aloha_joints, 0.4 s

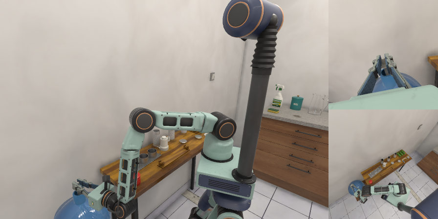R joints -35 74 13 97 -133 92 165, 621 275 100, 99 -17 -1, -17 -99 0, 14. Torso joints 395. Base. Camera 23 800 684, 31 -90 -30, -94 -33 1
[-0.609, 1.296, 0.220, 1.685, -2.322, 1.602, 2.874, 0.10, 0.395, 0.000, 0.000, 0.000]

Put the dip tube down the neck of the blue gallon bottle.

[-0.618, 1.357, 0.211, 1.635, -2.328, 1.607, 2.887, 0.00, 0.395, 0.000, 0.000, 0.000]
